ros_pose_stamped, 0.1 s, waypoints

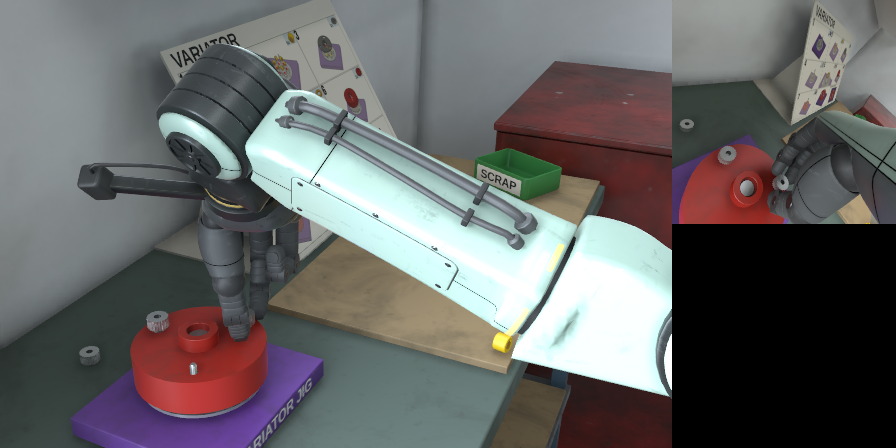R 613 -51 891, 1 1 -100, 43 -90 0, 18, tips 20 38 148, 31 74 150, 8 75 150, -13 48 77. Camera 237 451 1278, 44 -79 -43, -88 -48 0
pose: {position: {x: 0.6129, y: -0.0512, z: 0.8911}, orientation: {x: -0.976, y: -0.219, z: -0.006, w: 0.002}}
gripper: {position: 0.0177}
thumb: {thumb_x: 0.0195, thumb_y: 0.0376, thumb_z: 0.1480}
index: {index_x: 0.0309, index_y: 0.0742, index_z: 0.1497}
middle: {middle_x: 0.0080, middle_y: 0.0747, middle_z: 0.1495}
ring: {ring_x: -0.0134, ring_y: 0.0480, ring_z: 0.0768}

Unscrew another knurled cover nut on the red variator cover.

pose: {position: {x: 0.6139, y: -0.0505, z: 0.8907}, orientation: {x: -0.993, y: -0.118, z: -0.001, w: -0.001}}
thumb: {thumb_x: 0.0199, thumb_y: 0.0360, thumb_z: 0.1484}
index: {index_x: 0.0309, index_y: 0.0714, index_z: 0.1497}
middle: {middle_x: 0.0079, middle_y: 0.0754, middle_z: 0.1496}
ring: {ring_x: -0.0135, ring_y: 0.0482, ring_z: 0.0795}
